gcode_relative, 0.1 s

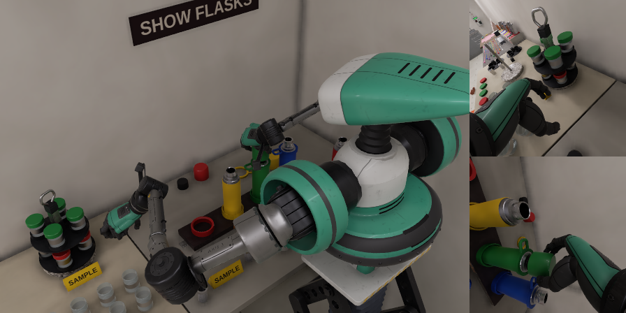R 470 -61 236, 22 -59 -78, 93 37 -2, 49, tips 16 14 124, 25 78 125, 7 79 125, -10 43 56, -22 41 51. L 527 425 129, 25 -8 -96, -31 -95 0, 62, tips 15 -8 124, 24 -85 125, 7 -85 125, -10 -40 66, -22 -39 59. Base. Camera -470 718 1116, 65 -47 -60, -60 -80 -3

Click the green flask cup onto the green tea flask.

T1 G91 G1 X0.6 Y0.2 Z-5.8 A0.0 B0.0 C0.0 S34.2
